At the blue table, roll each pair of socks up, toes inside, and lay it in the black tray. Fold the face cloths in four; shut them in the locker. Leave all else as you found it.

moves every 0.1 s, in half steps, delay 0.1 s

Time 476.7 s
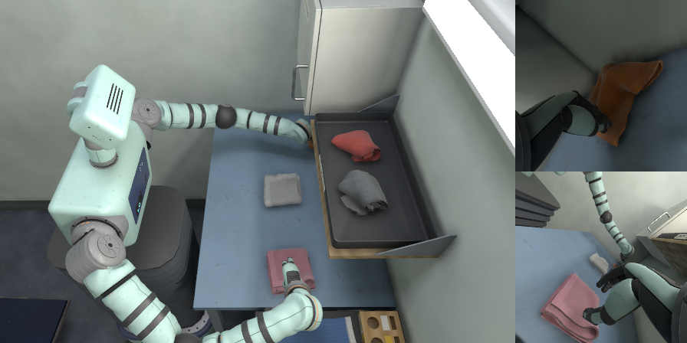C550 R515735348499596527496473596039t513513604i518565605m503566605e451716295 L552758503509599514448517416000t514458603i519460605m505462603e462710492

L487484491509508495500
L487484491509506495500t500494497i498506497m499500500
L491488493504504496500t500499499i499503499m499499501
L496494498t500504500i500499500m499498502
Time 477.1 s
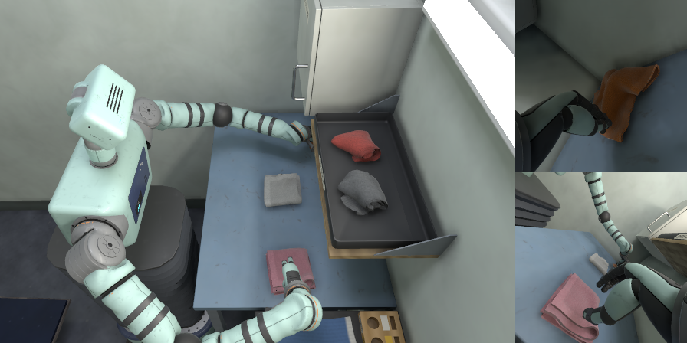C550 R514735348499596527496473596039t513513604i518565605m503566605e451716295 L550755501514597520444524421000t512457603i518460605m504461603e459712496

Lt499504500i501499501
hold
Lt499502499i501500500
Li501500500
L498496500t498502500
Li501499501
L498496500t498503500
Lm499496502
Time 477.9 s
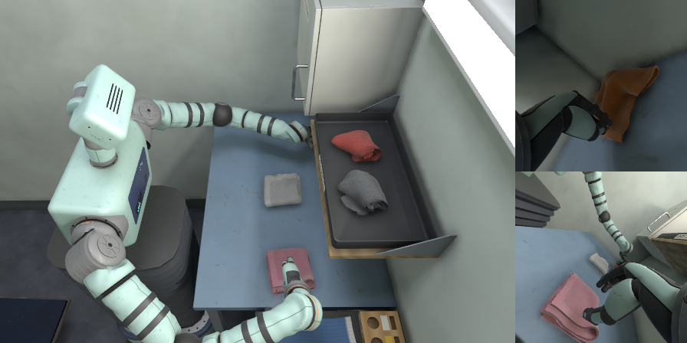C550 R514735348499596527496473596039t513513604i518565605m503566605e451716295 L550755501514597520444524421000t512459601i520459605m503462603e459712496

Li501499500
Lt497502500i501498501
L500498504498502502500t497505501i501495502m499494503
L501500508496504504500t497514502i502488503m498487504
L503500508491506505500t497524501i502479503m498481503
